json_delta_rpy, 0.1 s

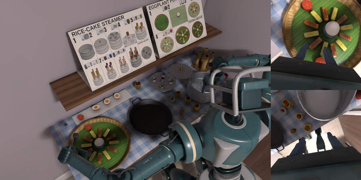R 335 -154 187, 0 0 -100, -4 -100 0, 76. L 276 645 56, 39 -30 -87, -62 -78 0, 52. Base. Camera -276 567 1090, 63 -24 -74, -36 -93 0

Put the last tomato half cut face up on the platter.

{"left": {"position": {"x": 23.0, "y": -2.3, "z": -0.4}, "rotation": {"roll": -0.1, "pitch": 0.0, "yaw": 2.2}}}
